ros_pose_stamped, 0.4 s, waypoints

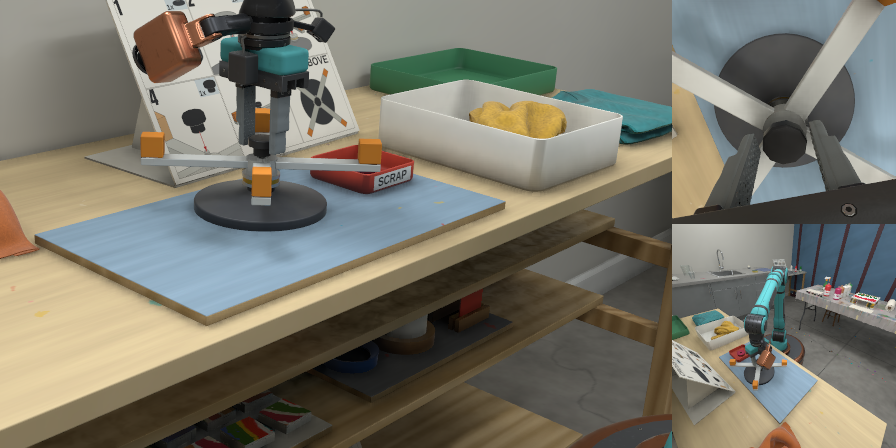R 700 0 103, 0 0 -100, -82 57 0, 44. Camera 456 1260 466, 11 -93 -34, -99 -13 5
pose: {position: {x: 0.7004, y: -0.0003, z: 0.1033}, orientation: {x: 0.465, y: -0.885, z: 0.001, w: 0.003}}
gripper: {position: 0.0444}

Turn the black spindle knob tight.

pose: {position: {x: 0.7002, y: -0.0001, z: 0.1035}, orientation: {x: 0.766, y: -0.643, z: 0.000, w: 0.001}}
gripper: {position: 0.0224}
